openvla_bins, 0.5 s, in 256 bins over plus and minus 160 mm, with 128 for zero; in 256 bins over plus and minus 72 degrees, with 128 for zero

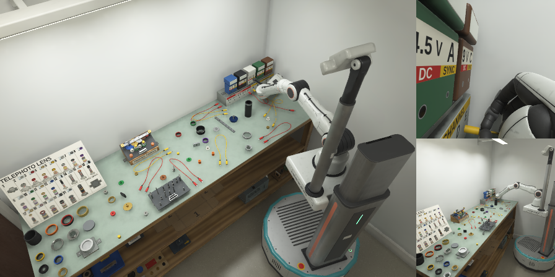R 513 -434 2137, 17 -2 99, 76 -64 -14, 0, tips 24 56 154, 27 76 158, 9 62 93, -14 60 82, -31 57 75. Base. Camera 2110, -7 -69 -72

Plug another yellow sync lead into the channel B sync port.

128 129 95 124 129 126 3 127 120 131 126 138 130 128 127 135 128 125 135 128 127 131 128 128 128
